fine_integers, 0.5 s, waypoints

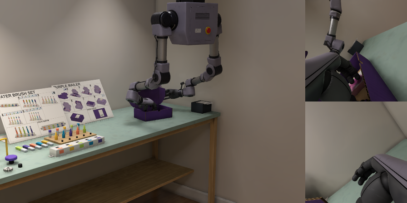R 477 -153 132, 25 94 -21, 97 -26 0, 48, tips 15 15 124, 23 78 125, 5 78 125, -14 78 122, -35 78 109. L 333 66 49, 22 -41 -88, 19 91 -38, 43, tips 15 -19 124, 23 -78 125, 5 -78 125, -14 -78 122, -35 -79 110. Base. Camera -1883 1852 693, 76 -62 -19, -63 -78 0
47725,-15304,13248,-15722,-12133,-12721,4768,1516,1528,12386,2329,7782,12506,500,7810,12518,-1354,7795,12183,-3458,7810,10944,33292,6588,4901,2042,28122,-5949,4341,1509,-1920,12387,2326,-7761,12546,500,-7761,12518,-1352,-7771,12175,-3470,-7870,10960,0,0,0

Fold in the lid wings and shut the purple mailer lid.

45350,-15097,13059,-15426,-11920,-12939,5159,1516,1328,12386,2329,7982,12506,500,8010,12518,-1354,8095,12183,-3558,8109,10944,33058,6579,4315,2001,28148,-6120,6033,1822,-195,12495,2284,-7723,12543,500,-7742,12513,-1316,-7769,12177,-3468,-7884,10959,-11,15,0
